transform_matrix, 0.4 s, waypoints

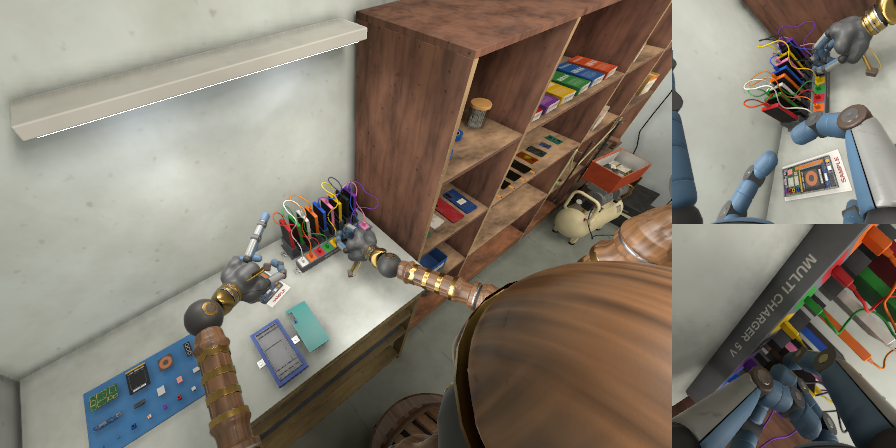R 792 -115 73, 95 -4 -32, 32 -6 95, 0, tips 0 33 117, 9 2 176, 0 -8 151, -10 2 177. L 719 221 258, 52 -75 -42, -82 -57 0, 30, tips 0 25 163, 146 0 157, 0 -25 162, -144 0 160. Base. Camera 138 368 1020, 55 -38 -74, -59 -81 -3
right matrix: 0.053 0.318 0.947 0.792 0.998 -0.059 -0.037 -0.115 0.044 0.946 -0.320 0.073; gripper: 0.000; thumb: 0.000 0.033 0.117; index: 0.009 0.002 0.176; middle: 0.000 -0.008 0.151; ring: -0.010 0.002 0.177
left matrix: 0.243 -0.820 0.519 0.719 -0.340 -0.572 -0.746 0.221 0.909 0.005 -0.418 0.258; gripper: 0.030; thumb: 0.000 0.025 0.163; index: 0.146 0.000 0.157; middle: 0.000 -0.025 0.162; ring: -0.144 0.000 0.160
base: 0.000 0.000 0.000

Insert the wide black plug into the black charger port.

right matrix: 0.054 0.317 0.947 0.794 0.998 -0.059 -0.037 -0.115 0.044 0.946 -0.320 0.068; thumb: 0.000 0.035 0.122; index: -0.009 0.001 0.164; middle: 0.000 -0.021 0.139; ring: 0.011 0.001 0.163
left matrix: 0.243 -0.820 0.519 0.719 -0.340 -0.573 -0.746 0.221 0.909 0.005 -0.418 0.259; gripper: 0.029; middle: 0.001 -0.025 0.162; ring: -0.147 0.000 0.156
